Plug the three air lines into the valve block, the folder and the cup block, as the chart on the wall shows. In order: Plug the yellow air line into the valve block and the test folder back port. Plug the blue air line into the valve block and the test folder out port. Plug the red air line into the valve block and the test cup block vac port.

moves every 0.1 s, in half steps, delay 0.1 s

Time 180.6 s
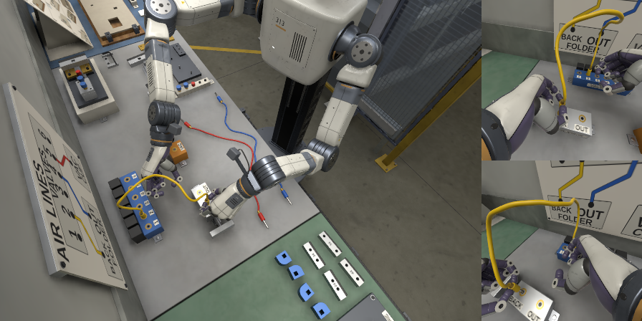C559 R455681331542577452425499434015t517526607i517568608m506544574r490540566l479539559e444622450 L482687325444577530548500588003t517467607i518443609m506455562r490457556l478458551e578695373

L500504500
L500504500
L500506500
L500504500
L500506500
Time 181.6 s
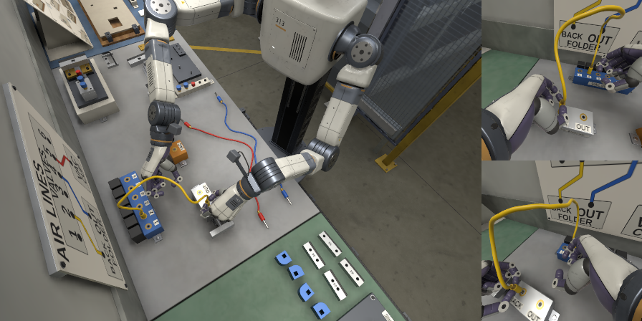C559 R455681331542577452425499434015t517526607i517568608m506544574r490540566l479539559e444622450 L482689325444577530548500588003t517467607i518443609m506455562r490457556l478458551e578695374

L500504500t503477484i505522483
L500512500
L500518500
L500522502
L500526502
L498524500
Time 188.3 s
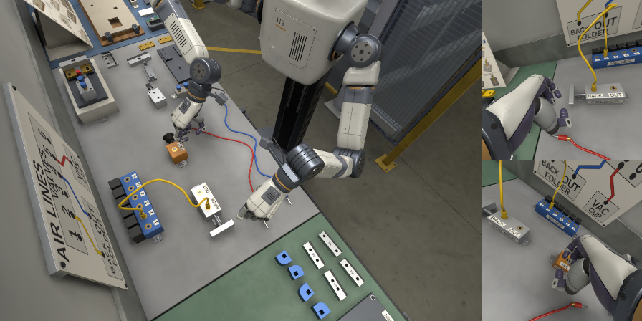C559 R468680381510599493420503440015t517526607i517568608m506544574r490540566l479539559e442598464 L512679320469594511559510580015t518474606i517432608m506456574r490460566l479461559e597690364

R528506589527502517500 L551496515474512474500
R528508589527504517500e521468490 L551500517474512474500
R526510587527504517500e526470484 L548502521474512474500
R526510585527502517500 L546506524474512474500
R526512583527502517500 L542508528474512474500
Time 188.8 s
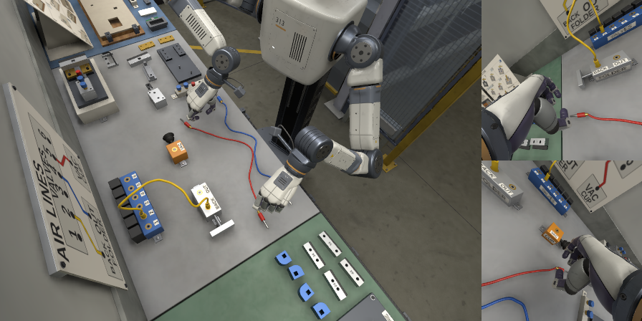C559 R475682405495599514418504443015t517526607i517568608m506544574r490540566l479539559e447590463 L526679323492599489569513571015t518474606i517432608m506456574r490460566l479461559e609686361

R525512581525504516500 L539510530472510473500
R523514576525504516500 L537514530472510473500
R523516572525504516500 L533518531474510474500
R524518568527502517500e521518452 L529520533474512474500
R520518564527502517500e517536449 L527522535474512474500
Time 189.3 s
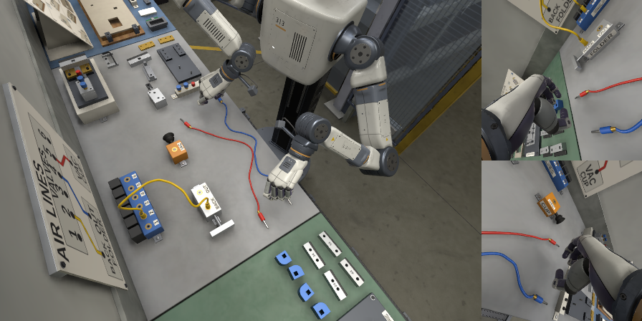C559 R480685424483593533416503446015t517526607i517568608m506544574r490540566l479539559e453587455 L536682330511594467577512562015t518474606i517432608m506456574r490460566l479461559e619683361

R517520558525504516500e519534448 L523524534474510474500
R515522552525504516500 L519526532474510474500
R516524546525504516500 L517528530474512474500
R514526540525502516500 L514532527474512474500
R511528531525502516500 L510532523474510476500
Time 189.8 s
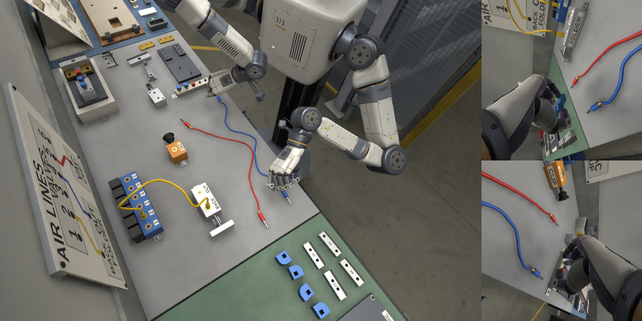C559 R484689440471580553414502449015t517526607i517568608m506544574r490540566l479539559e459595441 L543688337527578444586506551015t518474606i517432608m506456574r490460566l479461559e625682362

R508530523523504516500 L506534521478508478500
R505528514521504514500e519556464 L503532514484506482500
R503522508517502512500e506558476 L501524508491504491500
R502516504511500507500e497544488 L500516502496502496500
R500508502506500505500 L500508500
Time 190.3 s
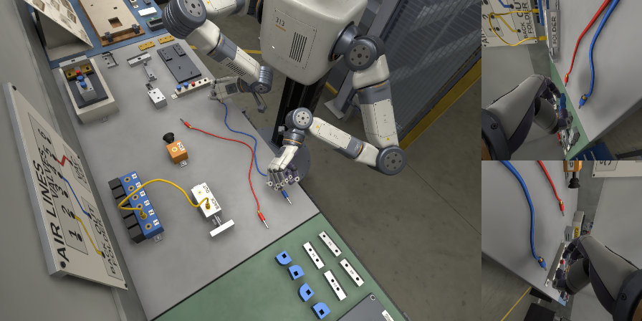C559 R486696446462563568413500451015t517526607i517568608m506544574r490540566l479539559e466608430 L545695341535562429590500544015t518474606i517432608m506456574r490460566l479461559e626684364

R500504500
hold
L500500500
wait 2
R500512500e486522503 L500514500
R502526502e478550504 L502530498
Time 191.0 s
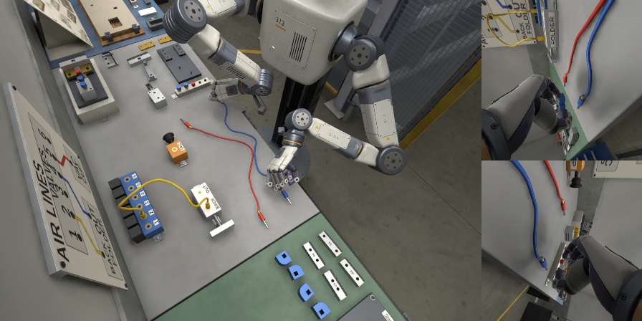C559 R486697446462561569413500452015t517526607i517568608m506544574r490540566l479539559e466611429 L545696341535562429590500544015t518474606i517432608m506456574r490460566l479461559e626684364

R502540504498498498500e486558501 L502544498
R502544504e490552499 L502548498500500502500
R502538502498498498500e494540499 L500540498
R500528500 L500532500
R498520500 L500520500
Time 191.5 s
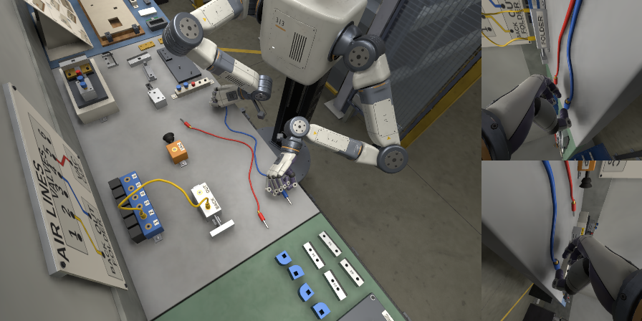C559 R486706447462562568413501451015t517526607i517568608m506544574r490540566l479539559e463624429 L545706341535562429590500545015t518474606i517432608m506456574r490460566l479461559e630685367

R500514500 L500514500
L500506500
hold
hold
R500500500t501505500i501494500 L500500500t501495501i501505500
R500496500 L500498500
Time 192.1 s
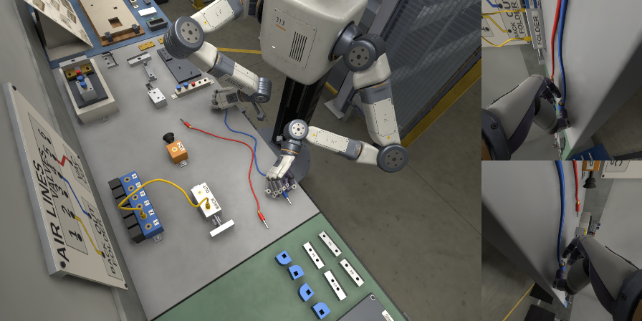C559 R486708447462563568413500451015t517526606i517568608m506544574r490540566l479539559e463626429 L545708341535562429590501545014t517474606i517432608m506456574r490460566l479461559e630686368

Lt501496500i501505500
Ri500495500 L500498500i500505500
Rt500501500i501495500 Lt500499500i500505500
Rt500502500i501495500 Lt500498500i500505500
Rt500503500i501494500 Lt500497500i501505500
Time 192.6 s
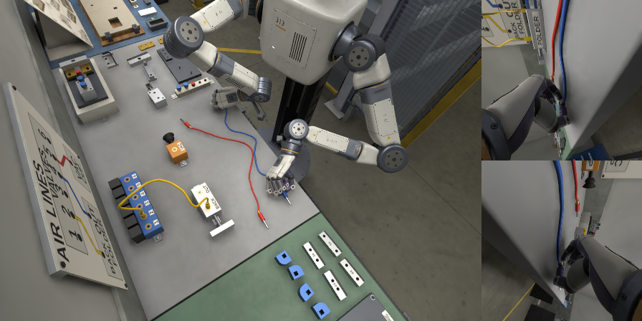C559 R486708447462563568413501450006t518531606i518560608m506544574r490540566l479539559e463625429 L545708341535562429590501544006t517469606i518440608m506456574r490460566l479461559e630686368

Rt500501500i500499499 Li500501500
Rt501507496i501492495m500500499r500500499l500500499 Lt501493496i502508495m500500499r500500499l500500499
Rt502516491i503485489m500500497r500500497l500500497 Lt502484491i503516489m500500497r500500497l500500498
Rt503522486i505479485 Lt503479486i505521484l501500497
Rm500500497r500500497l501500497 Lm500500497r500500497
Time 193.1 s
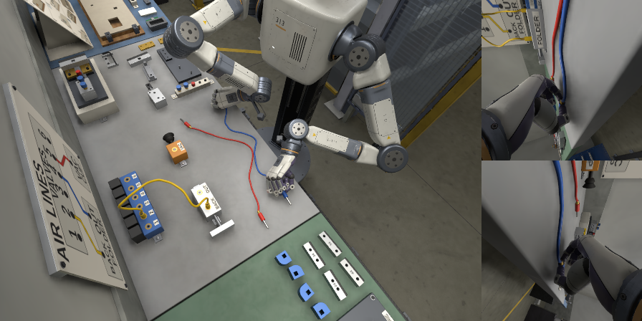C559 R486708447462563568413501450003t518533606i518558608m506544573r490540565l479539558e463625429 L545708341535562429590501544002t517467606i519442608m506456573r490460565l479461558e630686368

R500496498t503523485i505478484m500500497r500500497 L500498500t503477486i504523484m500500497r500500497l501499497
R501482494m500500497l501501498 L498482500m500500497r500500497
R499464490498500500500m500500497r500500497l500500498 L496460500502498500500i505523483m500500497r500500497l500500498
R494448479494500497500e493442513 L492438497503494506500m500500497r500500497l500500498
R489438471488502495500i505477483m500500497r500501497l500500498e496412520 L491424491505490514500
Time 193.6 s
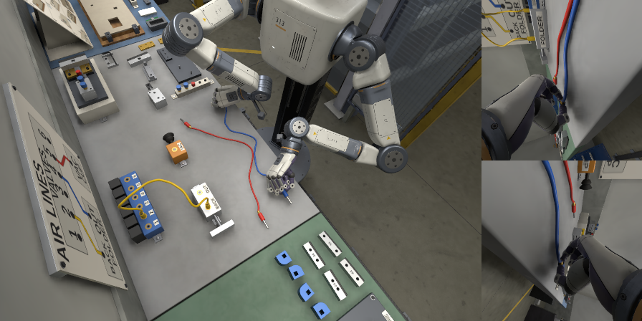C559 R486704446462563567413500450002t518534607i519558609m506544568r490540560l479540554e462622430 L545704341535562430589500545002t518466607i519443609m506456568r490460560l479460554e629685367

R485440464483502492500e493410530 L491424487506484521500m500500497r500499498l500499498
R483450464477504492500m500500497l500501498 L492432483508480527500
R479458462475504490500m500501498r499501499 L490440481507478529500
R476462458475504490500 L488442479507478529500m500499498r499499499l500499499
R472464453475504490500 L486444479507478529500e459500488
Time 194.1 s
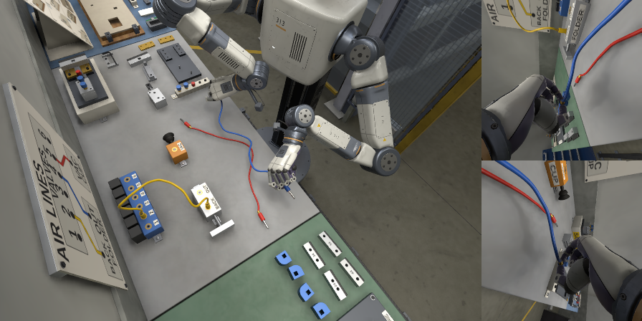C559 R482691436468576557412498453002t518534607i519557609m506544564r490541557l479540552e458603439 L542687338531572438581514557002t518466607i519443609m507456564r491459557l479459552e621686364

R472466451475504490500m500501499r500501499l500501499 L486448477507478529500
R471468449475502490500 L486448475507478529500r500499499
R469472447473502489500 L484452476509478529500
R465472443473504489500 L480454476509478529500
R463474440473504489500 L478456476507478529500
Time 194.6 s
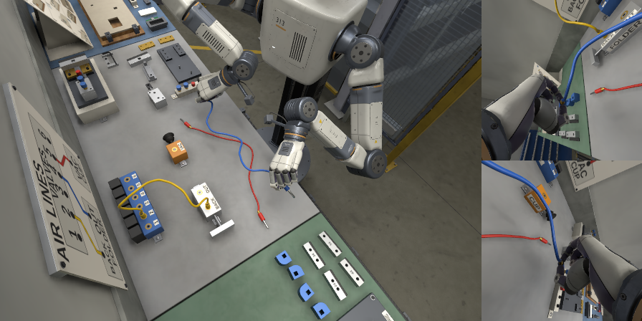C559 R475683423477589539410496456003t518534607i519557609m506546563r490542556l478542551e450595452 L538673332521584450562528573002t518466607i519443609m507455563r490458556l478459551e609686361

R462478438475504490500 L478460476508478527500
R462478436475502490500 L476464476507478529500
R462480434473502489500e475516534 L474468477507478529500
R460484434473504489500 L474472481507480529500
R458486434473504489500 L472474481507478529500
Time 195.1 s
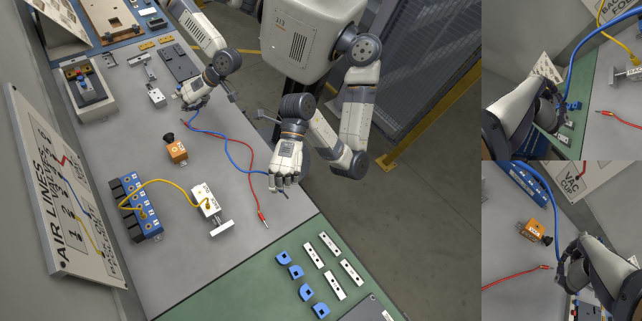C559 R466677405487598518409495460003t518534607i519557609m506546563r490542556l478542551e444595463 L531663326507591460538535586002t518466607i519443609m507455563r490458556l478459551e595686361

R458486432473502491500 L469478483507478529500
R458490432473502489500 L467480485507478529500
R458492430475504490500 L465486487507478529500
R458492430475504490500 L465492489507478529500
R460494430473504489500 L465496491507478529500
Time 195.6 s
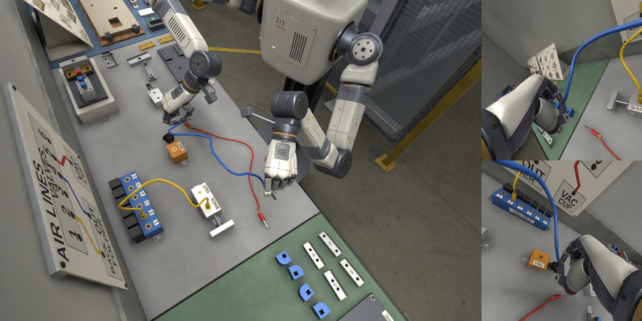C559 R455674387497600495407495464003t518534607i519557609m506546563r490542556l478542551e440601467 L523658322490594467511534593002t518466607i519443609m507455563r490458556l478459551e582686362

R460496432473504489500 L465498493507478531500e462504517
R460498432473504489500 L462500496507478531500
R460500434473502489500 L462506498507480529500
R462502434473502489500 L460510500507480529500
R464504436473504489500 L460514502507478529500
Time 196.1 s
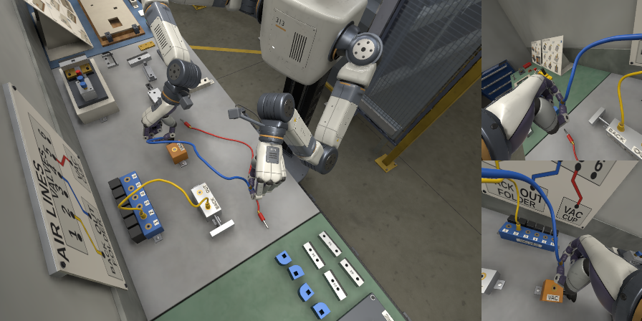C559 R445673368506596473405497468003t518534607i519557609m506546563r490542556l478542551e438608466 L512658321471591470484527595002t518466607i519443609m507455563r490458556l478459551e571687367

R466506437473504489500e499526488 L461518504507478529500
R467506441473504489500 L461522506507478529500
R469508443473504489500 L461524510507478529500
R469510443473504489500 L459528514509480529500
R469514443475504490500 L456532516507480529500
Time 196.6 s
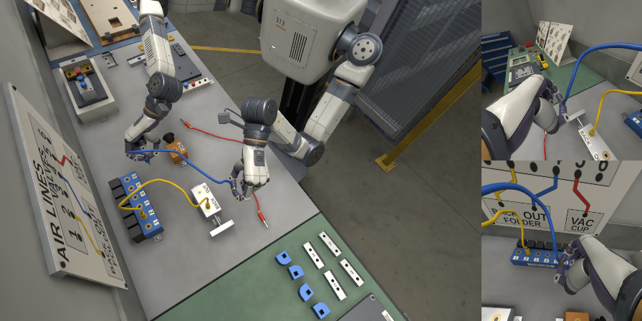C559 R436674351513586451404498471003t518534607i519557609m506546563r490542556l478542551e438616462 L501662322455583469460512591002t518466607i519443609m507455563r490458556l478459551e563690377

R466520435479502492500 L448546523506484523500e489514529
R462526430486502495500 L439558530505490514500e501510514
R470530439 L445564533e510508501
R480528456496500500500 L457558530502498502500e510508503
R492524477 L474542526e507508509
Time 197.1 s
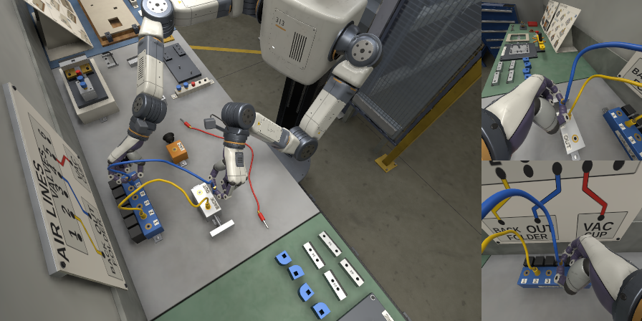C559 R426679335517577439404500473003t518534607i519557609m506546563r490542556l478542551e442625453 L487675329445576467448500586002t518466607i519443609m507455563r490458556l478459551e560694384

R497518492 L484528521e503508512
R500510498 L493514511
hold
R502500498
hold
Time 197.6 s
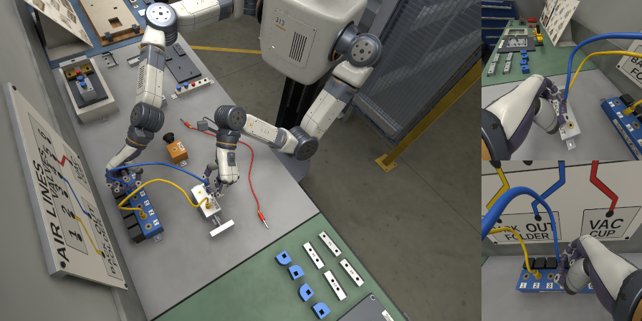C559 R425683332517576438404500473003t518534607i519557609m506546563r490542556l478542550e444629449 L483681333445576467448500585002t518466607i519443609m507455563r490458556l478459551e561695385

hold
hold
hold
hold
R498506502504500502500
R498512504506500505500
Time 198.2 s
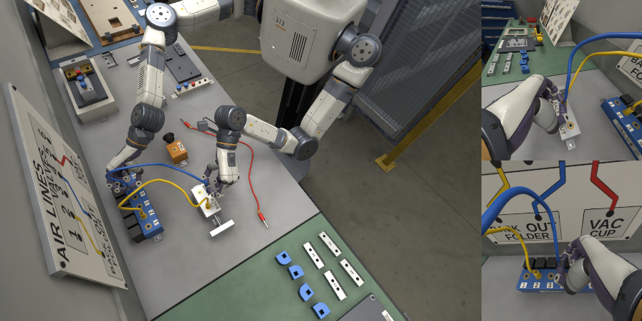C559 R425683332517576438404500473003t518534607i519557609m506546563r490542556l478542551e444629449 L483681333445576467448500585002t518466607i519443609m507455563r490458556l478459551e561695385

R500514502504500504500
R502512500502500504500 Li505523481r500499500
R500506500502500502500
hold
hold
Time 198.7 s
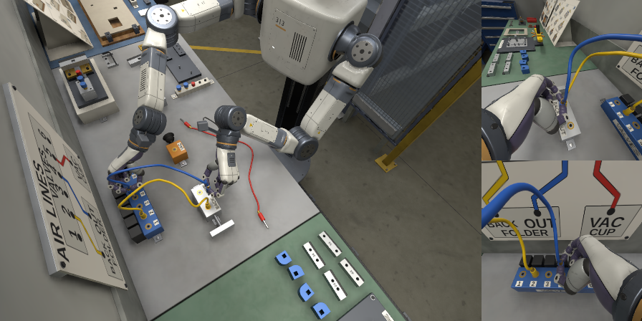C559 R425685332515579440404498473003t518534607i519557609m506546563r490542556l478542550e444629449 L483681333445576467448500585002t518466607i519443609m507455563r490457556l478459551e561695385

hold
R500500500
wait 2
R502502502
R502504502
R502506502
Rt502522485i505477482r500501500
R500504500
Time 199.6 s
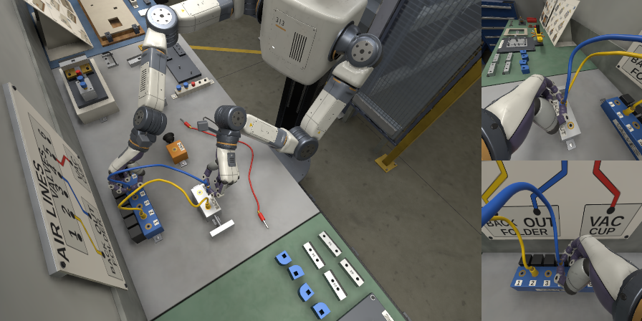C559 R425686332515579440404498473003t518534607i519557609m506546563r490542556l478542550e444630449 L483681333445576467448500585002t518466607i519443609m507455563r490457556l478459551e561695385

R500504500
R500504500
R500504500
R500504500
R500506500
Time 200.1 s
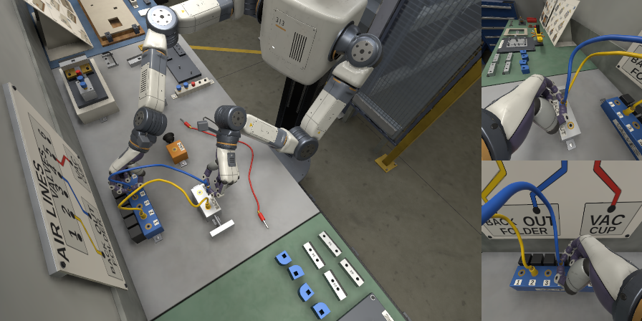C559 R425687332515579440404498473003t518534607i519557609m506546563r490543556l478542550e444630449 L483681333445576467448500585002t518466607i519443609m507455563r490457556l478459551e561695385

R500506500
R500506500
R500504500
hold
hold
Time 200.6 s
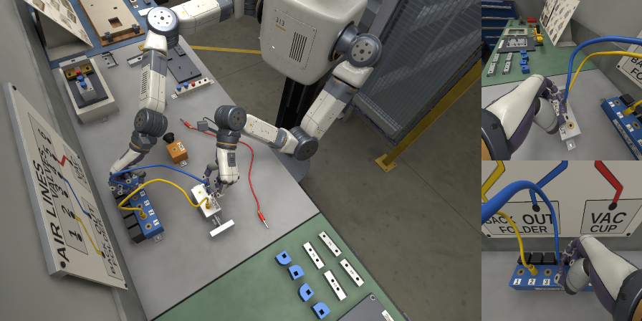C559 R425688332515579440404498473003t518534607i519557609m506546563r490543556l478542550e444631448 L483681333445576467448500585002t518466607i519443609m507455563r490457556l478459551e561695385

hold
R500504502
R500512502
R500520500
R500524500
R500526500
R500524500
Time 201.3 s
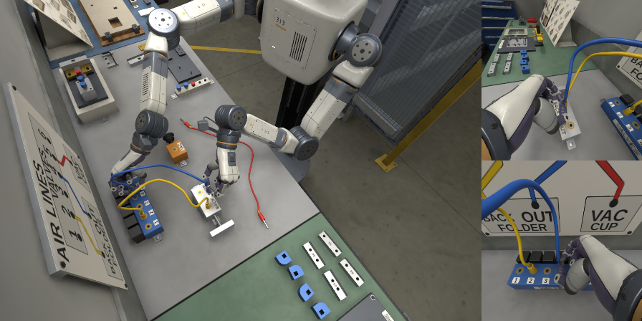C559 R425691333515579440404497473003t518534607i519557609m506546563r490543556l478542550e445632448 L483681333445576467448500585002t518466607i519443609m507455563r490457556l478459551e561695385

R500526500
R500530500
R500534500
R500536500 L496504496500500500500
R500528498
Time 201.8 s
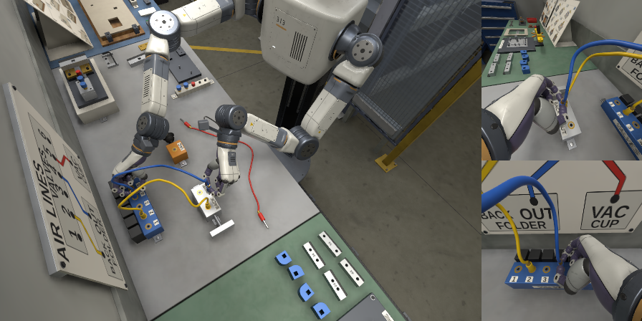C559 R425692333514578439404497473003t519534607i519557609m506546563r490543556l478542550e445634448 L483681333445576467448500585002t518466607i519443609m507455563r490457556l478459551e561695385

R500522498
R500524500
R500528500
R500532500
R500534500
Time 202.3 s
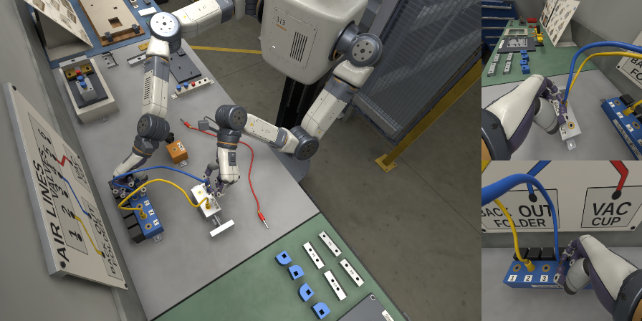C559 R425694333514578439404497473003t519534606i519558609m506546563r490543556l478542550e445635448 L483681333445576466448500585002t518466607i519443609m507455563r490457556l478459551e561695385

R500534498
R500536498
hold
R500536498
R500538498
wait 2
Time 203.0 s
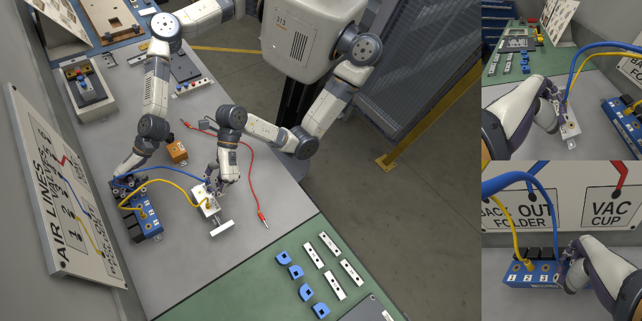C559 R425695333514578439404497473003t520534606i519558608m506546563r490543556l478542550e445636448 L484681333444576466448500585002t518466607i519443609m507455563r490457556l478459551e561695385

hold
R500532498
R500526498
R500520498
R500516496
R500510496
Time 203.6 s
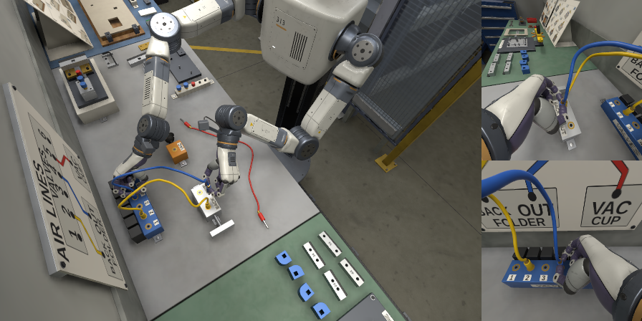C559 R425695333515578440404497473003t520534606i519557608m506546563r490543556l478542550e445635448 L483681333445576466448500585002t518466607i519443609m507455563r490457556l478459551e561695385

R500504498
R500498498 L498502498
R500494498
R500492498
Rt501523485i505478483
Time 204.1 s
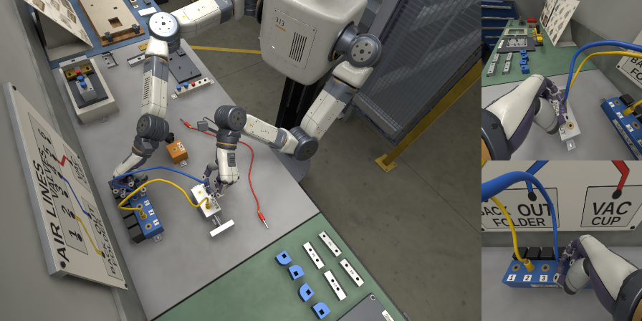C559 R425695333515579440404498473003t519534607i518557609m506546563r490543556l478542550e445635448 L483681333445576467448500585002t518466607i519443609m507455563r490457556l478459551e561695385

hold
hold
hold
R500500500
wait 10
Lt503478486i506523480
Rt502519488i504482487
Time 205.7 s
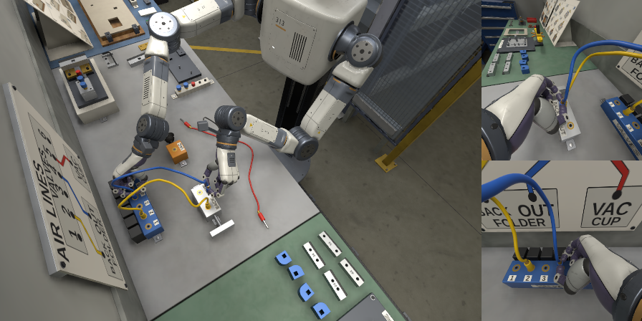C559 R425694333515579440404498473003t519534607i518557609m506546563r490543556l478542550e445635448 L483681333445576467448500585002t518466607i519443609m507455563r490457556l478459551e561695385

Rt501508496i502492496
Rt500499500i500501500
Rt500497500i499503500
Rt500495500i499505499
Rt498491499i498512499m500499505r500500503l500500503
